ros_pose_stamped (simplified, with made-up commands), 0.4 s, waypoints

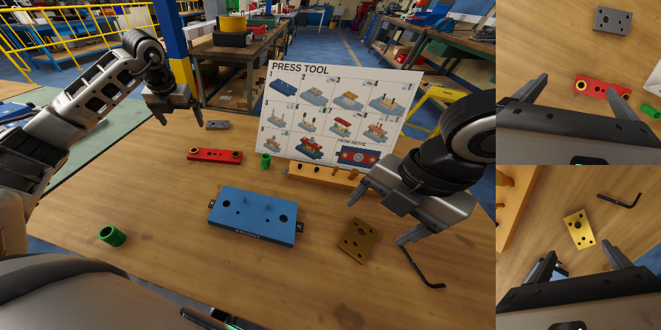R 340 -163 104, 0 0 -100, -59 -81 0, 85. L 488 373 128, 26 7 -96, 26 -97 0, 110. Base. Head 19 46. Camera 116 26 408, 66 22 -72, 32 -95 0
right_pose: {position: {x: 0.3396, y: -0.1628, z: 0.1038}, orientation: {x: -0.951, y: 0.309, z: 0.000, w: 0.002}}
right_gripper: {position: 0.0850}
left_pose: {position: {x: 0.4877, y: 0.3726, z: 0.1281}, orientation: {x: -0.982, y: -0.128, z: -0.136, w: 0.018}}
left_gripper: {position: 0.1100}
base: {forward: 0.0000, left: 0.0000, turn_left: 0.000}
head: {pan: 0.328, tilt: 0.800}

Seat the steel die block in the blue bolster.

right_pose: {position: {x: 0.3395, y: -0.1734, z: 0.0748}, orientation: {x: -0.974, y: 0.227, z: 0.001, w: 0.002}}
left_pose: {position: {x: 0.6502, y: 0.3558, z: 0.1003}, orientation: {x: -0.972, y: -0.160, z: -0.172, w: 0.028}}
head: {pan: 0.330, tilt: 0.799}
